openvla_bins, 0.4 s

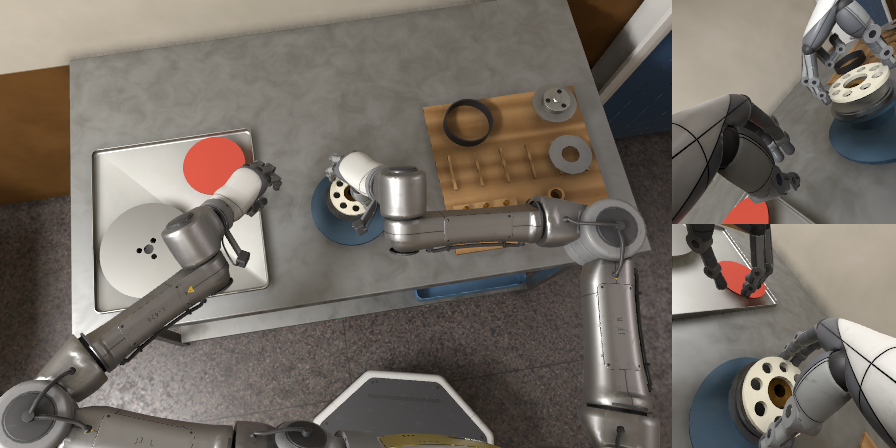R 31 -66 1100, 1 29 96, -63 -74 23, 88, tips 9 -5 134, 26 99 136, 7 100 135, -11 47 60. L -139 -63 1095, 19 0 98, -48 87 10, 22, tips 15 -32 134, 25 -70 136, 6 -69 136, -11 -70 131. Base. Camera 1138, -2 -30 -95

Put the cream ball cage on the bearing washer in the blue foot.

126 125 130 125 126 129 181 128 128 128 128 128 128 128 128 128 128 128 128 128 128 128 128 128 128 53 128 128 128 128 128 128 128 128 128 128 128 128 128 128 128
